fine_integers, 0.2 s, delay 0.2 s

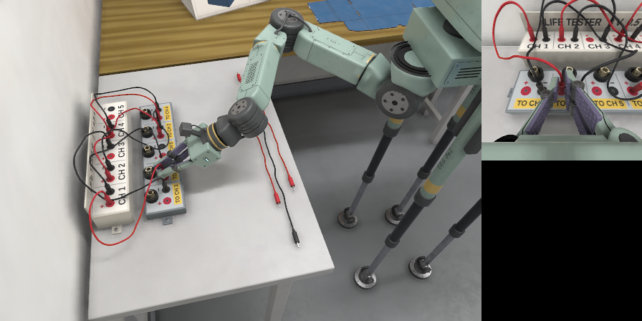R 850 120 57, 83 7 -55, 9 -100 0, 10. Base. Camera 728 667 772, -7 -61 -79, -99 12 0
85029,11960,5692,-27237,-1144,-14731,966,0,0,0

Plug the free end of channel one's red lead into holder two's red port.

85051,12063,5594,-27339,-1121,-14461,2466,-4,13,5
